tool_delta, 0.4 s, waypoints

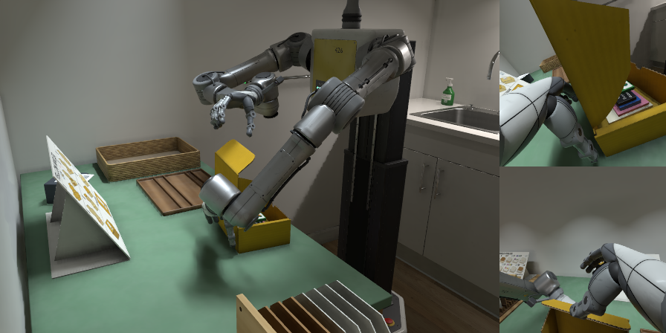R -40 269 1126, -2 66 -75, -86 -39 -33, 75, tips 11 5 134, 25 97 135, 7 96 135, -11 97 131. L -67 545 1042, 17 95 25, 41 16 -90, 104, tips 9 10 133, 25 -113 135, 7 -112 135, -12 -113 131. Base. Camera 1396, 0 33 95, 100 0 0

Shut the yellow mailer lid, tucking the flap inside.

R475538535532502532501t500500500i500500500m500500500r500500500 L500500500t500500500i500500500m500500500r500500500 B500499500
